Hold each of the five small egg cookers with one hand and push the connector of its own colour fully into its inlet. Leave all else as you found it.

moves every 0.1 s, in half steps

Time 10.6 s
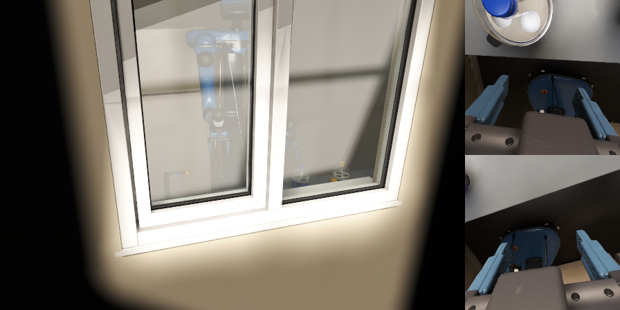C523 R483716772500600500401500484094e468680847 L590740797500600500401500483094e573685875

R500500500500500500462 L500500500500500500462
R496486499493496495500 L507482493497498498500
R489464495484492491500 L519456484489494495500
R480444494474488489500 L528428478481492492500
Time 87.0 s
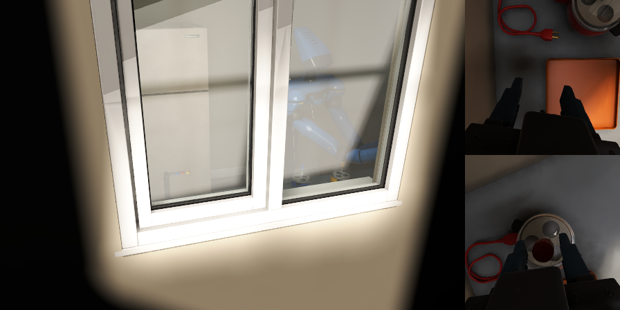C523 R726742690504592460401500490054e661711757 L743740740508593464401504488056e706730819

R499454516
R500424517498500499500 L503492492500496500500
R499400509497500498500 L509478477500488500500
R496388495493500495500 L514464459500480500500
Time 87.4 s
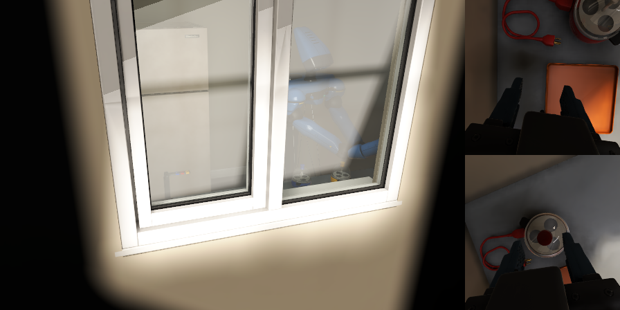C523 R726724692506591458401502489056e663707757 L744737736510593464402503482056e706728817

R494386481493500493500 L517452448500474500500
R491388472492500490500 L517450448498472499500
R489388470491502489500 L511454456498476499500
R487398474490502490500 L505468472498484499500
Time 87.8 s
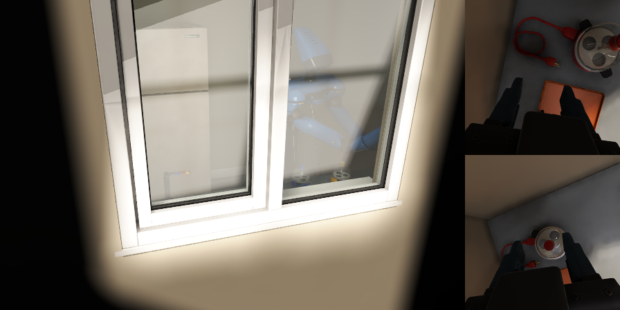C523 R724699686513587452401509490056e665697753 L747727726517593467407504464056e708715807

R486412481491500492500 L502484490498492499500
R491440489493500495500
R496474495
hold
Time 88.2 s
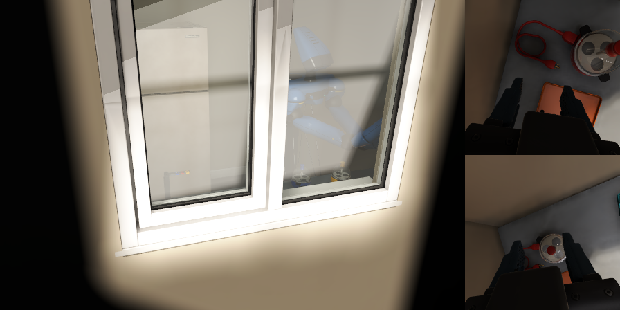C523 R722689684515585449401511489056e665691750 L748726725518593467408504462056e708713806

hold
hold
hold
R499498502 B498496497
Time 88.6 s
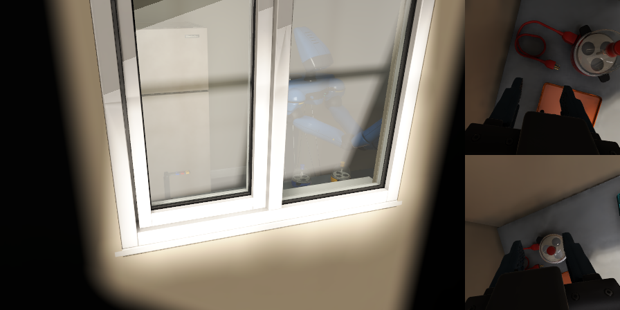C523 R722689684515585449401511490056e665691750 L747726725518593466408504462056e708714806

B495489491
B491480485
B487472479
L491496496 B483465473
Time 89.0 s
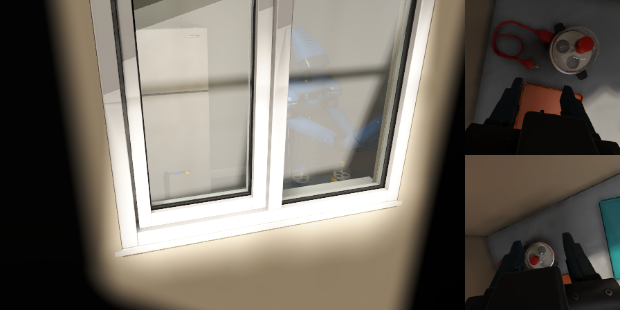C523 R703689676512585448401511495056e652691746 L730726715515593466406503467056e697714800

L494496498501500498500 B480460469
B478457466
L499498502 B477454463
B476451461
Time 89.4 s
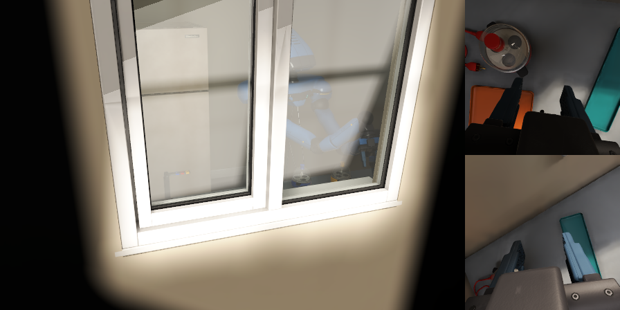C523 R661689662506585447401511506056e620691737 L693726698512593464403504477056e670713786

B476450461
B476451462
B477453463
B478457465
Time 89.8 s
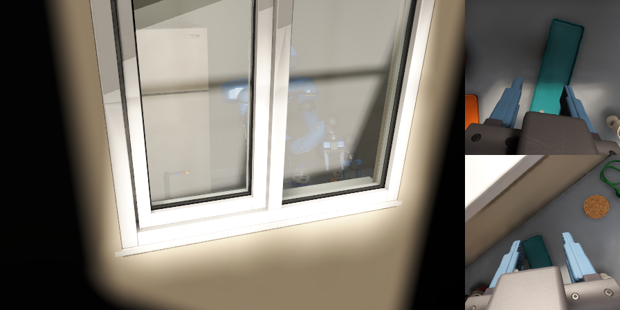C523 R615689651501585447402511517056e583691732 L651726684508593463401504489056e638713774

B481462470
B484467475
B488474479
B491482485
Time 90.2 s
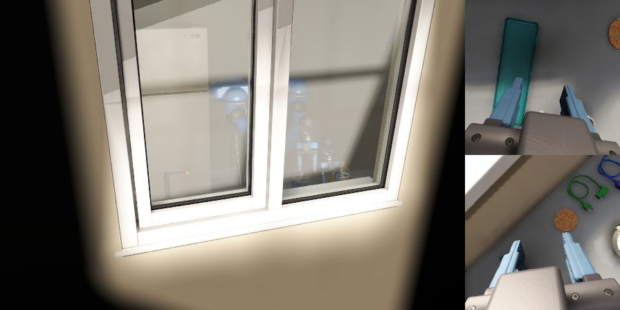C523 R585689648497585447404512524056e557691731 L623726678506593463400505496056e616713768

B495489491
B499494496
B502491494
R504502501500500500500 B503481486
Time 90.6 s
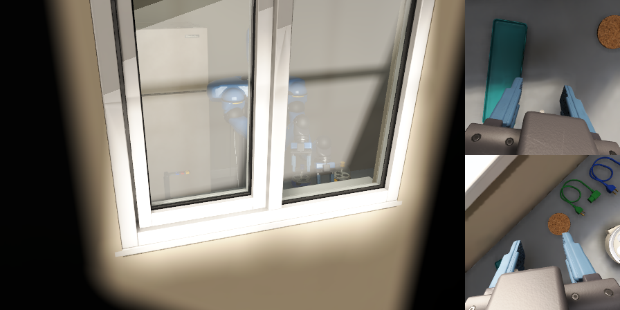C523 R579689647495585447404511526056e550691730 L617726676504593462400503498056e610713766

R493502495 B504469478
B505458471
B506449465
B506442460
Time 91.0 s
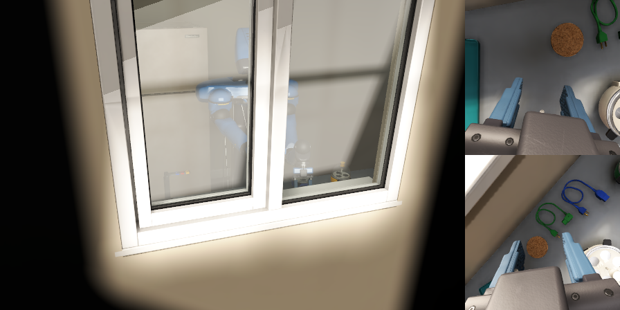C523 R541689635490585448407511536056e525691722 L582726660501593462400504508056e588713752

B507439457
B507437455
B507437455
B506440457
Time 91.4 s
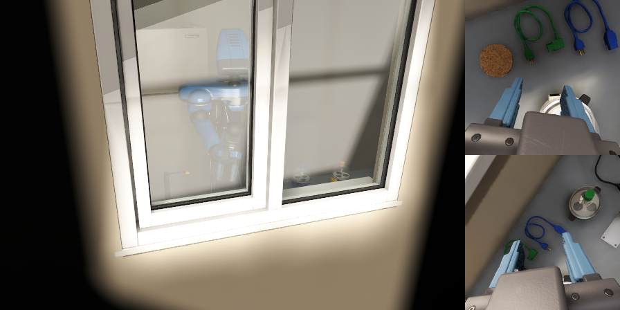C523 R487689625484585450413511548056e483691713 L531726644496593463402504522056e550713735

B506445461
R504496505 B506451465
B505459471
B504470478
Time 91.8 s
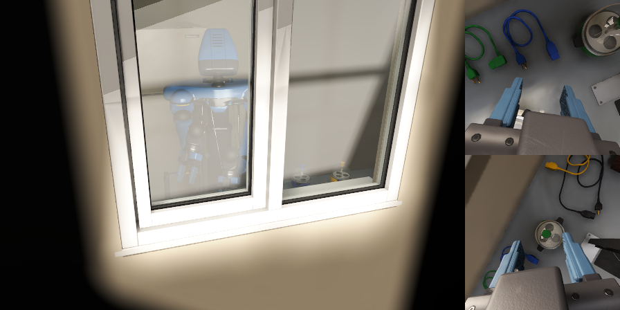C523 R447689623479585452418512556056e450691711 L493726637492593463405504531056e518713725

B503481486
hold
hold
hold
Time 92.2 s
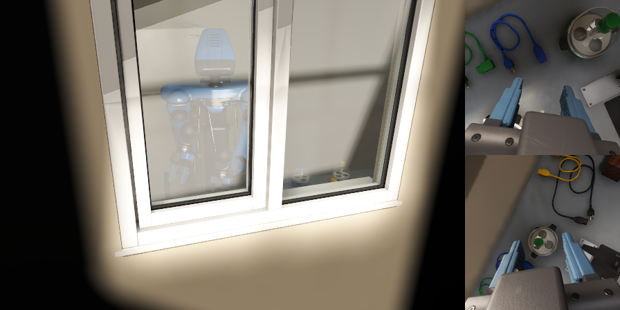C523 R441689623478585452419512558056e442691710 L487726636491593463406504533056e511713723

hold
hold
hold
hold
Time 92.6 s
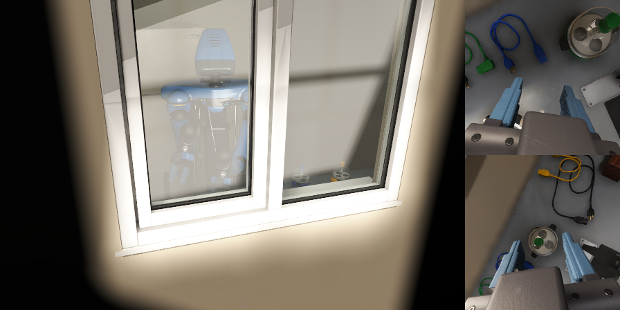C523 R441689623478585452419512558056e443691710 L487726636491593463406504533056e511713724

hold
hold
L497526498497484501500
L488554492494466501500
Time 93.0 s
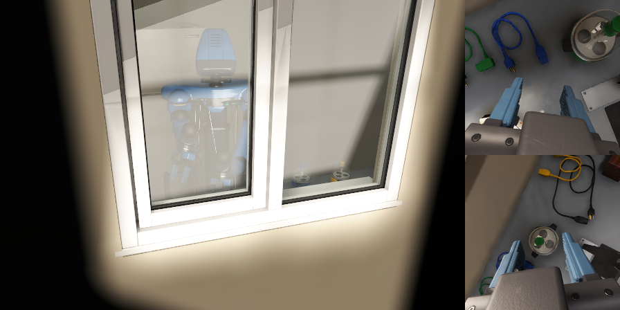C523 R442689623478585452419511558056e443691710 L487730636494592462403504525056e511714724

L484576491493454500500
L485582494490448500500
L484588499484450501500
L486582500482454502500
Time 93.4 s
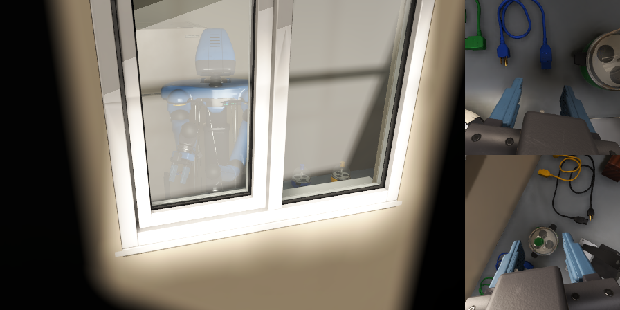C523 R441689623478585452419511558056e443691710 L483749635510588454401504487056e506722731

L489568502482462502500
L489552505484472501500
L494530505490486500500
L499508502496496502500
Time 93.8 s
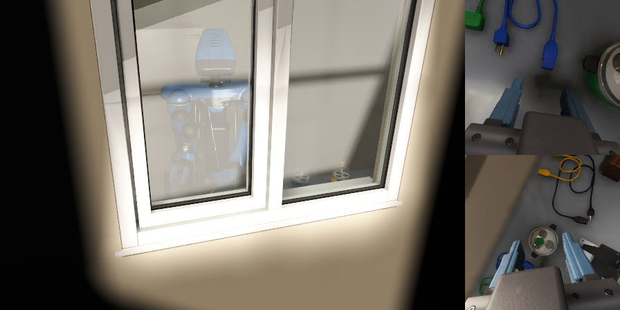C523 R441689623478585452419512558056e443691710 L482758635517584449405501470056e504727736

hold
L500498500500500500500
hold
L501504496500500500493
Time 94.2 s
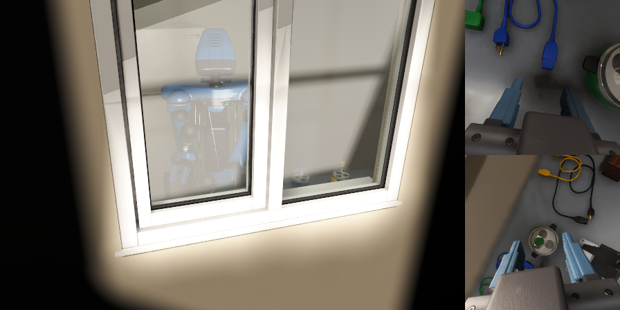C523 R441689623478585452419511558056e443691710 L482758635517584448405501469056e504727736

L502526470498500499500
L505548447496500499489
L508550454
L506538470
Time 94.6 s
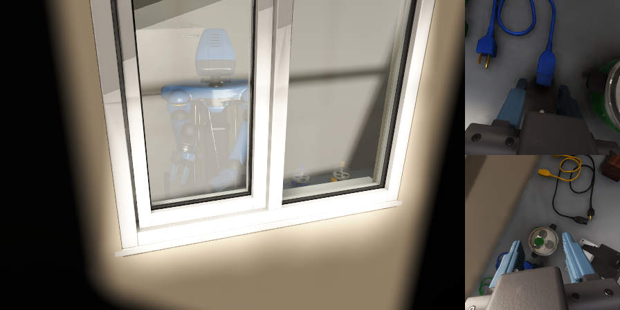C523 R441689623478585452419511558056e443691710 L483768626518583447405500469045e504721731

L504524483
L503514492
L502506497
L501500498
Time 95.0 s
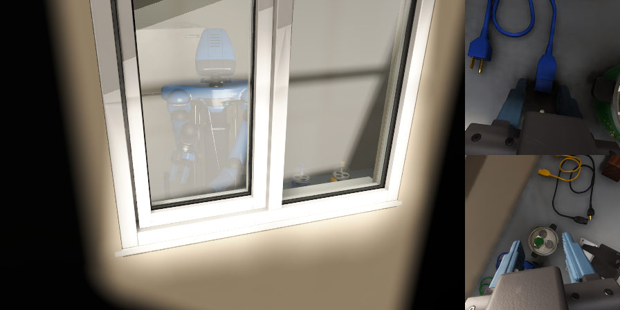C523 R441689623478585452419512558056e443691710 L483770624517583447405500469045e504718729

hold
L500500500500500500460
L500500500500500500460
L500498500500500500460
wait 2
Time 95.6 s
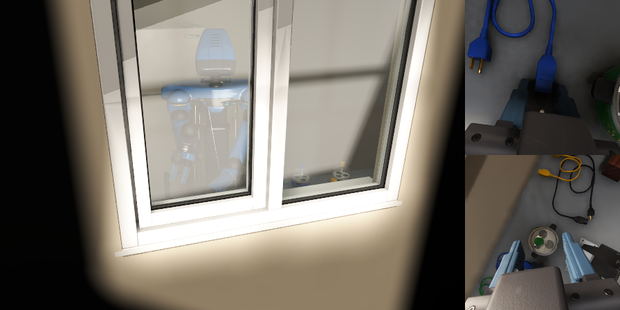C523 R441689623478585452419511558056e443691710 L483770624517583447405500469032e504718729

L499500502500500500467
hold
hold
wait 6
L497500501
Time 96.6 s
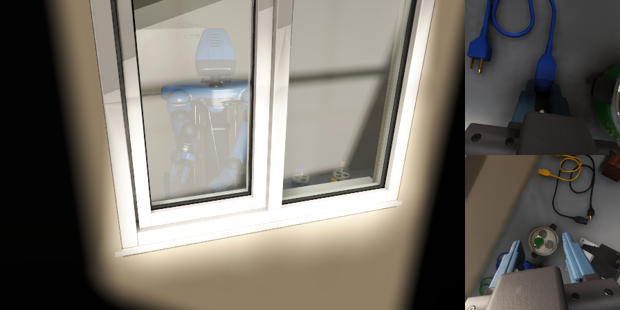C523 R441689623478585452419511558056e443691710 L483770624517583447405500469022e504718729

hold
hold
hold
R474498492 L499474497500514500500
R448498483 L498444496502526501500
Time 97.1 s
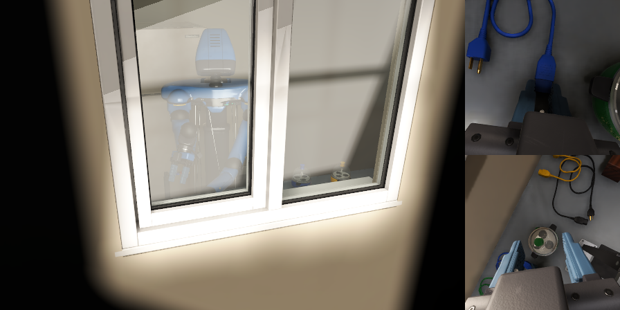C523 R439689622478585452419511558056e441691710 L483768624515583446404500473022e504719730

R426498480 L499416497502534501500
R416498481 L499398502500540500500
R422496482 L501388503500536500500
R439496487 L502388504500528500500
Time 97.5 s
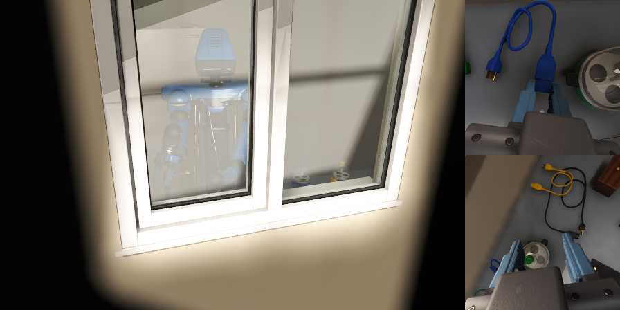C523 R422689617478585452419511558056e431688708 L483748624500583445400500500022e508720729

R467498494 L502388508500524500500
R491498499 L501388516497524501500
L498394528492524502500
R501498503 L495408543486524503500
